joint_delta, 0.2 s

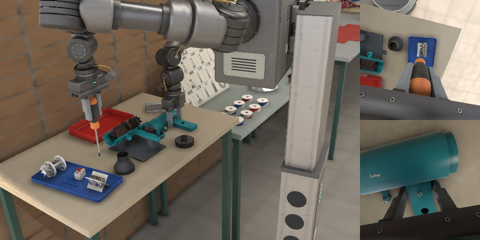R joints 76 20 -124 90 -51 -13 -10, 464 -186 14, 0 0 -100, -18 -98 0, 52. L joints 109 45 -119 115 -70 7 148, 470 320 273, -1 -1 -100, 19 98 -1, 29. Torso joints 885. Base. Camera -284 1199 791, 42 -80 -44, -90 -44 -4

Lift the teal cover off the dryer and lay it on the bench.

R503502501506497499503506 L500500500500500500500471 B500500500
